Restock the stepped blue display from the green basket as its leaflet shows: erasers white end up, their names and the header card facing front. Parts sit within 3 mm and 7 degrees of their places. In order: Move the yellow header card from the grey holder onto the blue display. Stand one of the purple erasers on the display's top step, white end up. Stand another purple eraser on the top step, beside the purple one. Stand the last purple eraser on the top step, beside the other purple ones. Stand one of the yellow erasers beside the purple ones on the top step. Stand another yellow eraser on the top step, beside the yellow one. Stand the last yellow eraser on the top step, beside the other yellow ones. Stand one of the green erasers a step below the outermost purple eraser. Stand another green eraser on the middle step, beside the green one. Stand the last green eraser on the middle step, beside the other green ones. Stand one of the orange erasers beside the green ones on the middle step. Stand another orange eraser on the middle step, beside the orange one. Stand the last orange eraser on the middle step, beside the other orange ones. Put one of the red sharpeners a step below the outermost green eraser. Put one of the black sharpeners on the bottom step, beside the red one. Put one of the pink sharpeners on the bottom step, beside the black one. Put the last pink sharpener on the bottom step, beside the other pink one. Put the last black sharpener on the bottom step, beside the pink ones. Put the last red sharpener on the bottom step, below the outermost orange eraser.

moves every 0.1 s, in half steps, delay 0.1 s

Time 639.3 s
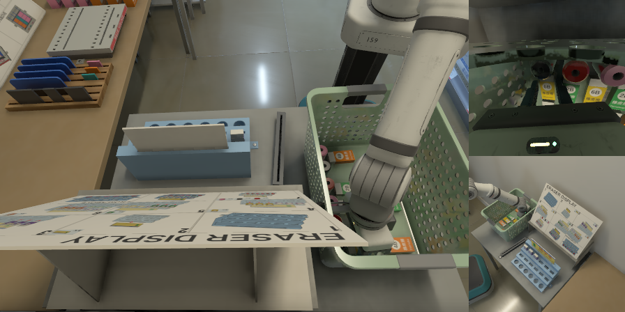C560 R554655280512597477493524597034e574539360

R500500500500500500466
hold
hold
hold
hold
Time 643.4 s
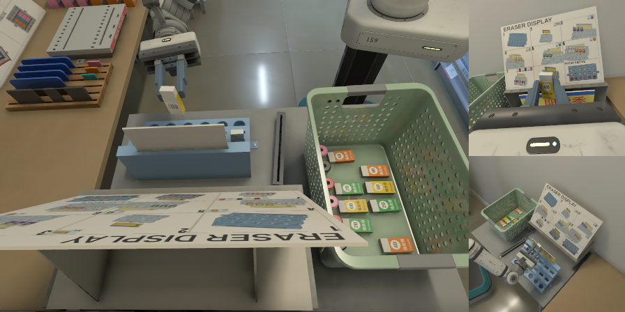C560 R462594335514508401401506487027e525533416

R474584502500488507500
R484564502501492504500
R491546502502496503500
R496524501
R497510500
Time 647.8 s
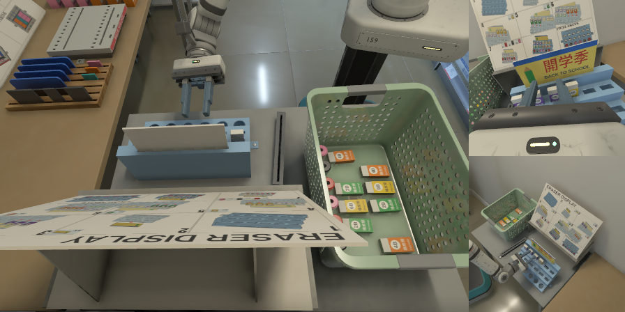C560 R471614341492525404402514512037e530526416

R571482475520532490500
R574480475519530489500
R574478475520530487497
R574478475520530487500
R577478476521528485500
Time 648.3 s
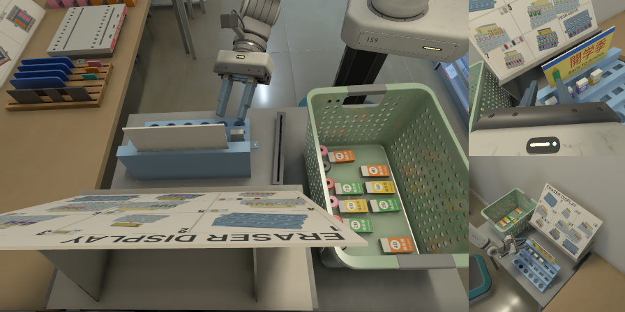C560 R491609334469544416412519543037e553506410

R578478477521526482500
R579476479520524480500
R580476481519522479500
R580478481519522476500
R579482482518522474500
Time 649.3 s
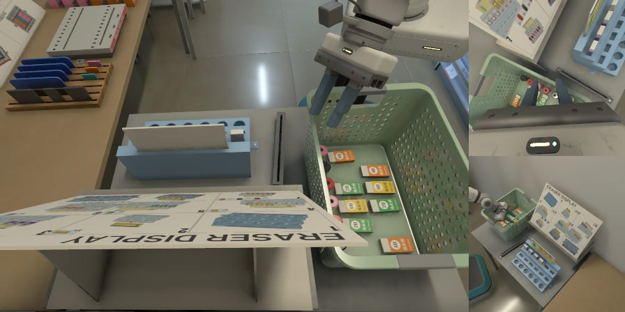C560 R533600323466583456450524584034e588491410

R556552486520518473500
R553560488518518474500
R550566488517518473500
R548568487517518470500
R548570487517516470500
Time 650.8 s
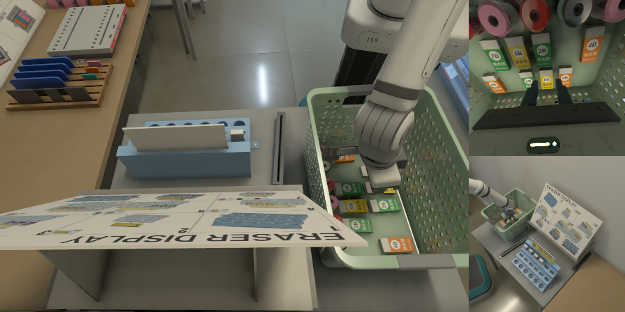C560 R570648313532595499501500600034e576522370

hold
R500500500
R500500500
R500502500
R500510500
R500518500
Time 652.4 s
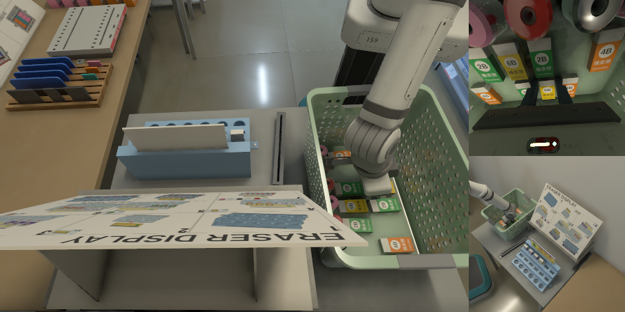C560 R570656313534594500502500600034e574528366

hold
hold
hold
hold
R500474500
R497448500500500503500
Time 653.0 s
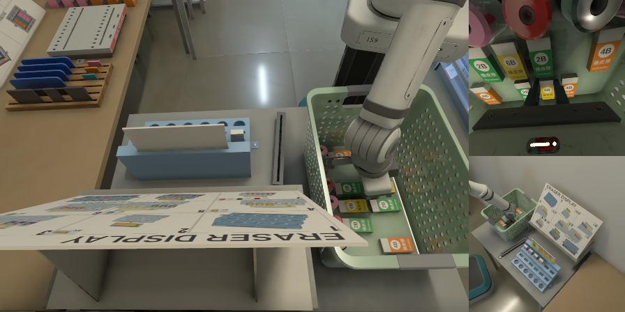C560 R571656313534594500502500600026e574528366

R486422505497498510500
R471408511496494518500
R455404513493490525500
R446406518491488532500
R440412520492488536500
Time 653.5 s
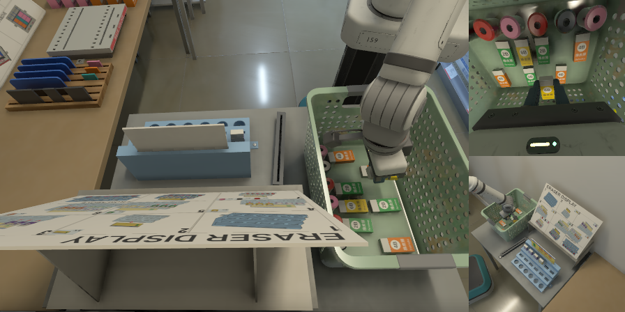C560 R563633316520598496496504600026e580510381

R438416521492488536500
R439420518490488537500
R436422518490488537500
R435424520489486536500
R433426520489486536500
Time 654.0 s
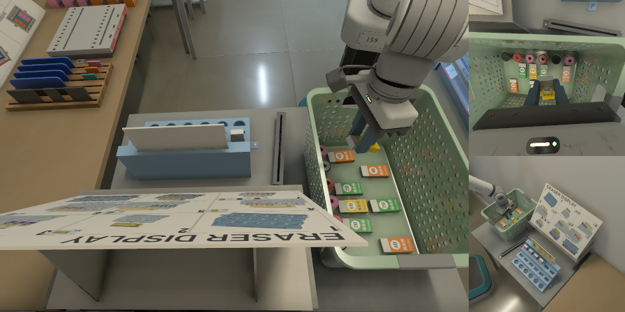C560 R548613320490599488484510598026e585499394

R430430520486486535500
R428434521488484534500
R421444521488482534500
R413458520487480532500
R404474521487478530500
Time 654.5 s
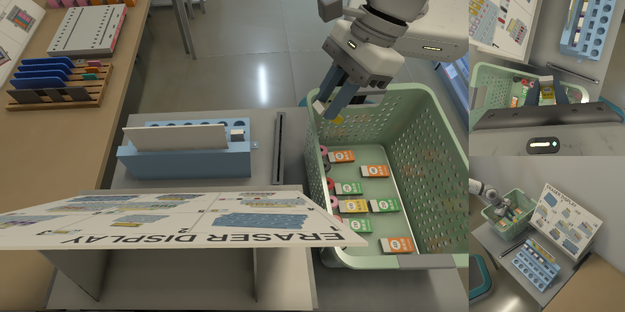C560 R528594326463589473465513593026e588491409

R398488523489476528500
R393498524487474527500
R391506524487474527500
R391512524486474525500
R392512523486472525500
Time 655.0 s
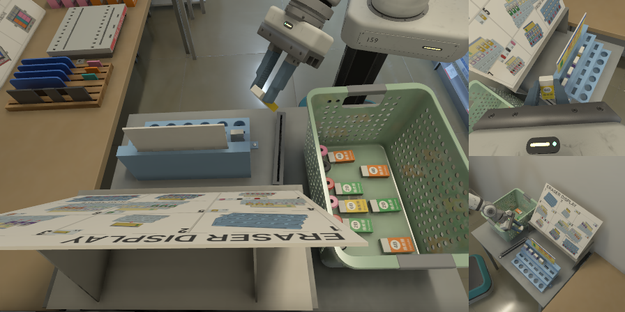C560 R501592332450573453442511580026e580492413

R390512519487472527500
R392516515486474525500
R396522510485472524500
R400522507484470522500
R404522504484470519500
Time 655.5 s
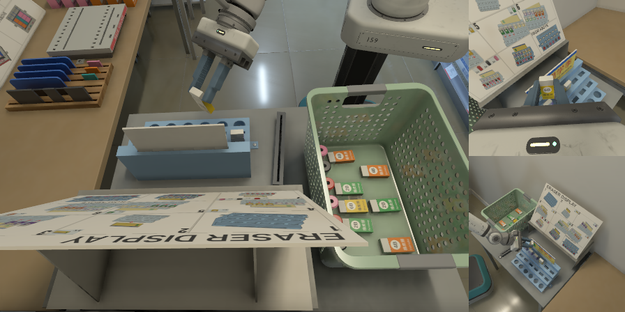C560 R470597336452553430419504558026e554504413

R408524503486468515500
R415528503487466512500
R425532503487464510500
R440540500490462507500
R456548498491462504500
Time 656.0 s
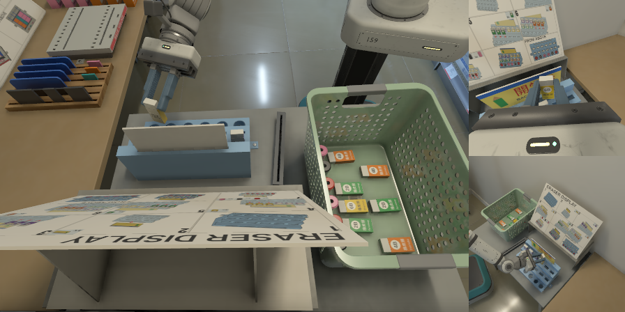C560 R449603337470539413405499532026e534521414

R476554495493466500500
R491552492496472498500
R501540492496480498500
R504528495497486500500
R502514499499492498500
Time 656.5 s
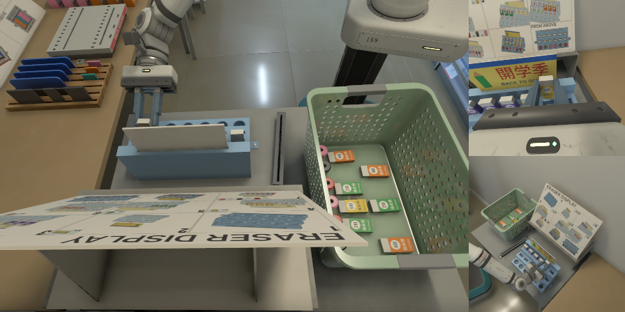C560 R443617335498534406400499502026e518547414

R502506499
R502502499
hold
hold
R498510501501498502500
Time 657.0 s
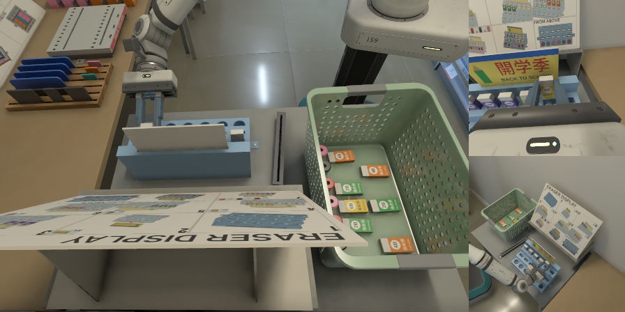C560 R443619335500534406400500500026e518549414

R500520503504498502500
R500520503
R501514502
R500512500
R500514500
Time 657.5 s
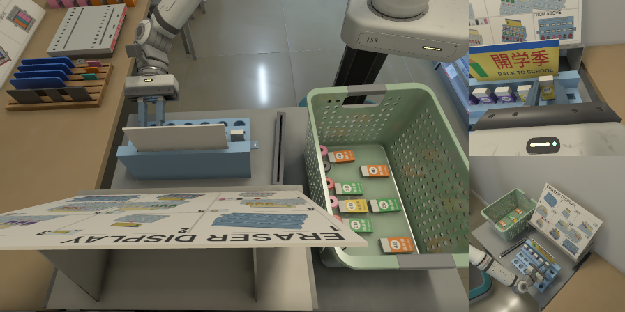C560 R443623335501536407400499499026e517551414

R500518500
R500520500
R500518500
R500514500
R500508500
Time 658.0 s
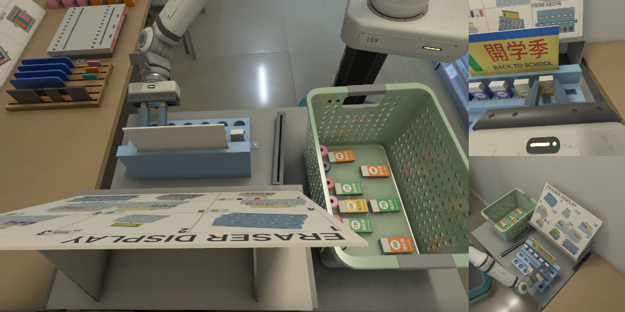C560 R443628335501536407400499499026e516554414

hold
hold
R500500500500500500510
hold
hold
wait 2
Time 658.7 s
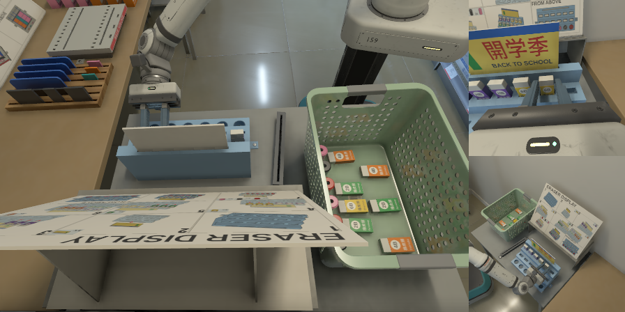C560 R443629335501536407400499499036e516555414

hold
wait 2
R500482520
R505464536500502500500
R524452539503508498500
R546452528505516494500
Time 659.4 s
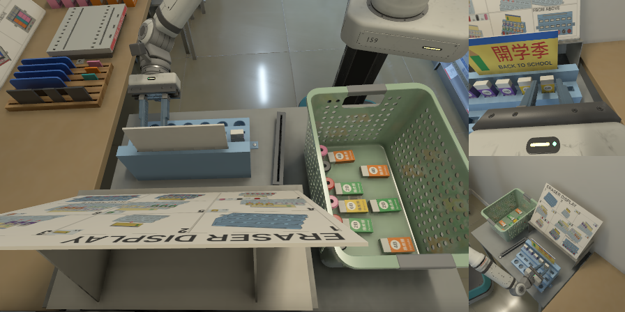C560 R445622341499536407400500502036e518546417

R567458513510526493500
R582468499511530492500
R592474489513532490500
R592478487514532489500
R595480484516532488500
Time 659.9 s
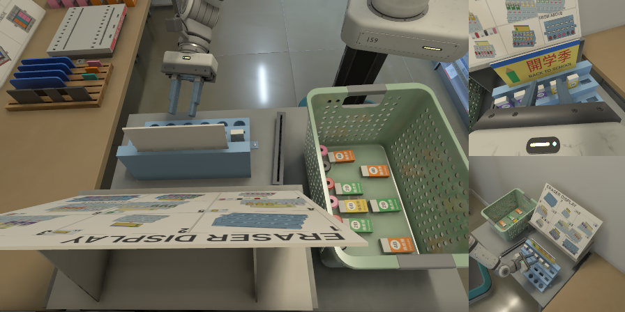C560 R464614341478545413404506527036e533522416

R597480483518532487500
R599478479518532487500
R598476475518530484497
R597476470519528481500
R595474467519528481500
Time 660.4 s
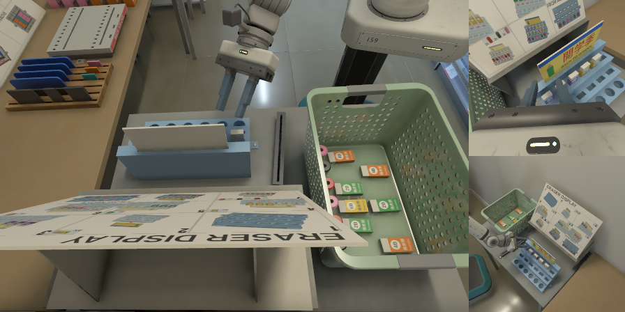C560 R491608336462561431417511555036e559502411

R595474464516528481500
R595476464515528479500
R595478464516528478500
R597480463517528480500
R597490463517526480500
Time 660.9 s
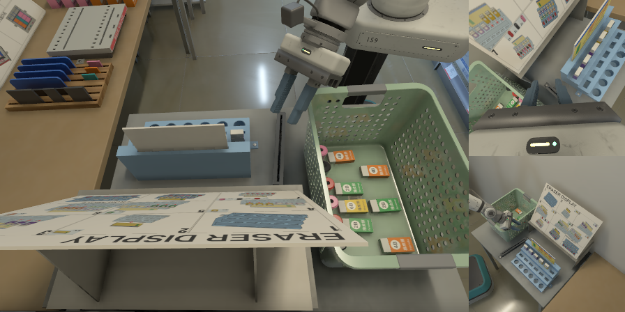C560 R519600325459579455441514579033e583492409

R593500464516526478500
R583516468517526475500
R573532468515524474500
R561550468515522474500
R549564469515522474500
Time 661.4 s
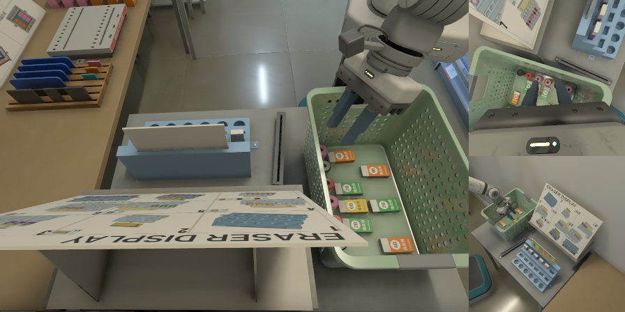C560 R541606316470592476464512593033e588496398

R539574471516520471500
R531580472515518469500
R529584471513518468500
R526586471512518469500
R520586473511518467500
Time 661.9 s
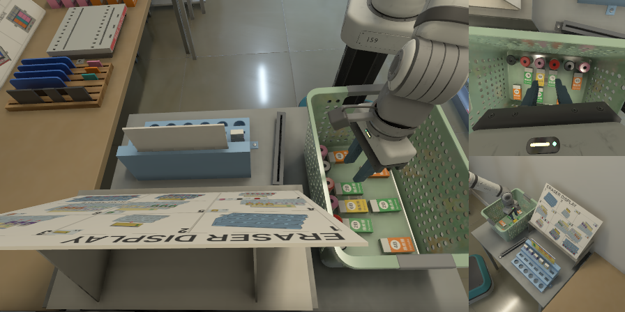C560 R550628308495600493485506599033e581511379

R517584475509516468500
R511576477509514471500
R507564482507510475500
R502546489503508483500
R500528493500506490500
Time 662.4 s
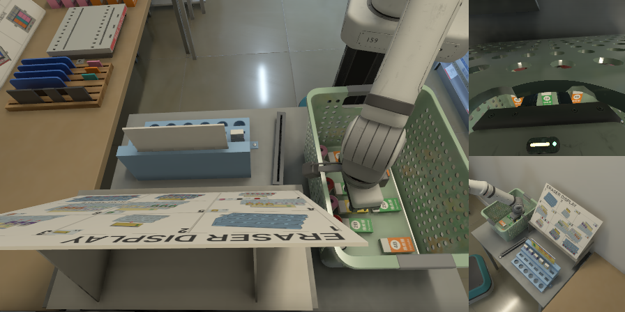C560 R553646303518598500496500600033e573527368

R500512497501502494500
hold
R500500500
hold
R500502500
R500508500
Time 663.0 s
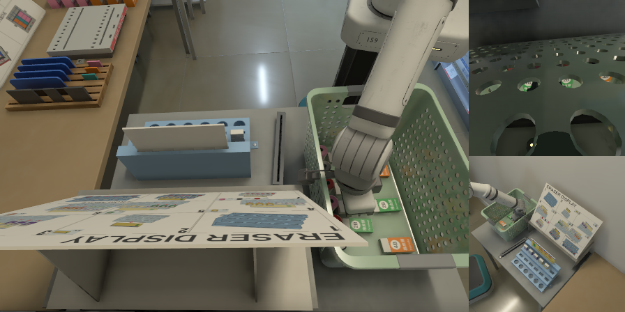C560 R553649302521598500498500600033e571531366

R501514502
R501518502
R500520500
R498520501
R498518501
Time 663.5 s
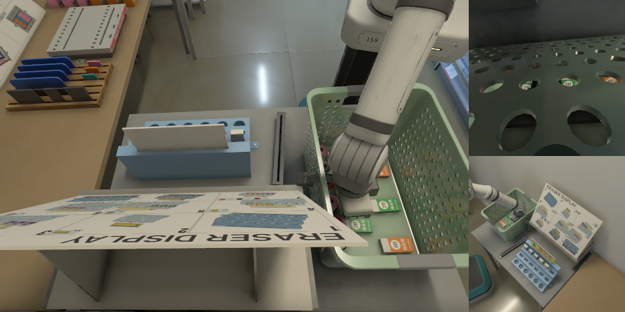C560 R553653302521598500498500600033e570533364

R500512500
R500506500
R500504500
hold
hold
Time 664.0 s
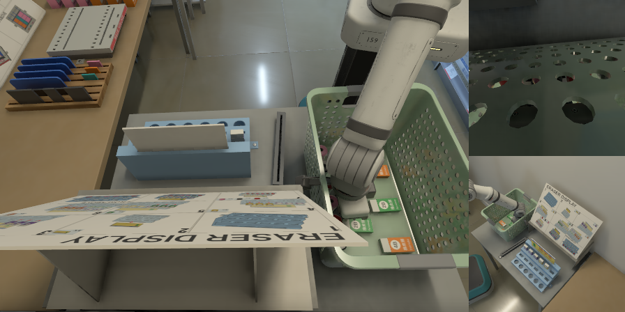C560 R552656302521598500498500600033e569535363

R500498500498500501467
hold
hold
hold
hold
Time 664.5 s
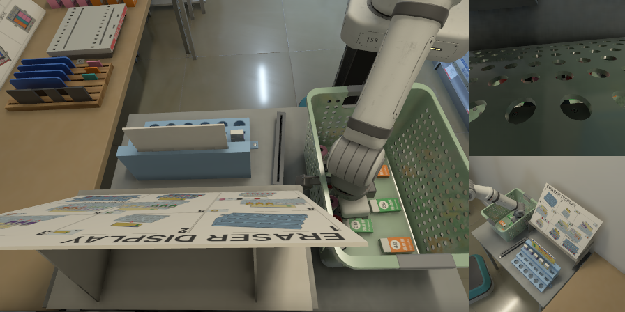C560 R552656302521598500498501600026e570535364

hold
R500476500
R501448502501500502500
R502422506499500506500
R501406512497498512500
R493396518494494519500
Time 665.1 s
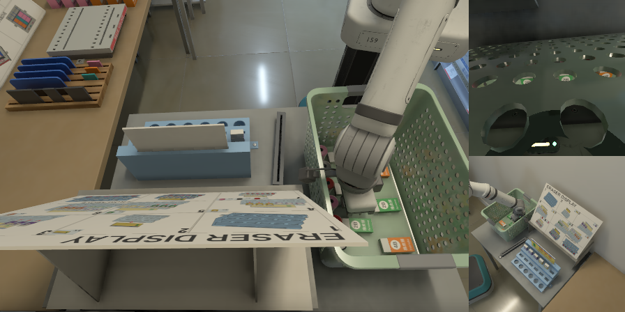C560 R553646302519598499498501600026e572528367

R484392522492492526500
R473394525490492530500
R466396528488492531500
R456402528487490532500
R446408528486490535500
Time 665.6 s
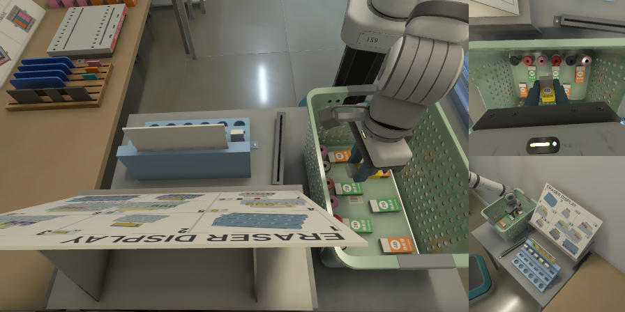C560 R546615309492599489489510599026e583503388

R433418527486490535500
R422428526485490534500
R408440523485488534500
R399450518485488534500
R391464511483486530500
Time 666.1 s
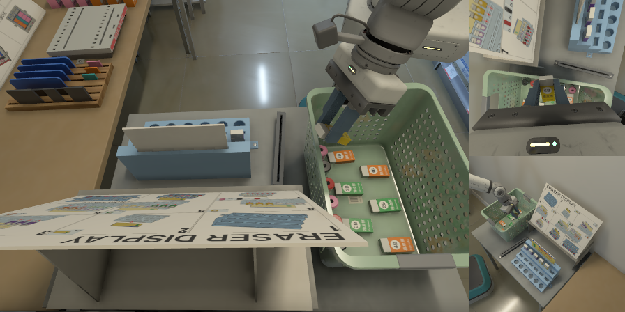C560 R525595316464589474474518595026e584495402

R386478504481484529500
R383486500483484527500
R383492497485482526500
R383494497485482526500
R382496495483482525500
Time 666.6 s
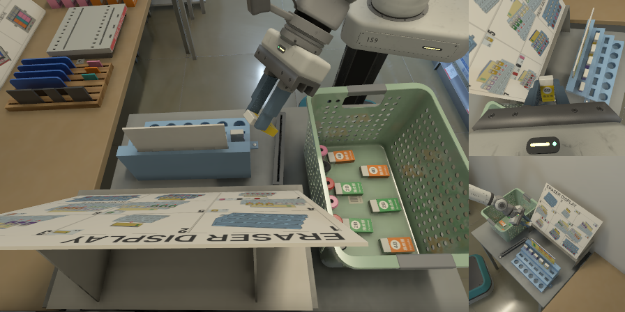C560 R494590317449572454455523586026e573498404

R384498494483482525500
R381500494485482526500
R379500495483482527500
R380502496481480529500
R385506496481480529500
